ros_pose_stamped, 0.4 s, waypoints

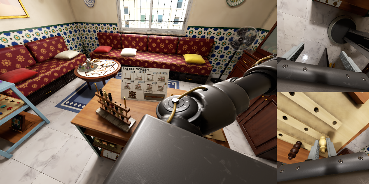R -159 -658 828, -12 7 -99, -50 -86 0, 22. L 376 87 1078, 0 0 -100, -97 -22 0, 110. Base. Head -62 40. Camera 90 -75 1442, 36 -68 -64, -88 -47 0
right_pose: {position: {x: -0.1589, y: -0.6576, z: 0.8277}, orientation: {x: -0.963, y: 0.259, z: 0.066, w: 0.019}}
right_gripper: {position: 0.0219}
left_pose: {position: {x: 0.3761, y: 0.0874, z: 1.0784}, orientation: {x: -0.782, y: 0.623, z: -0.001, w: 0.001}}
left_gripper: {position: 0.1100}
base: {forward: 0.0000, left: 0.0000, turn_left: 0.000}
head: {pan: -1.077, tilt: 0.696}

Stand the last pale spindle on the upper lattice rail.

right_pose: {position: {x: -0.1325, y: -0.6508, z: 0.8712}, orientation: {x: -0.963, y: 0.260, z: 0.065, w: 0.018}}
right_gripper: {position: 0.0006}
left_pose: {position: {x: 0.3762, y: 0.0874, z: 1.0783}, orientation: {x: -0.782, y: 0.623, z: -0.001, w: 0.000}}
head: {pan: -1.076, tilt: 0.697}
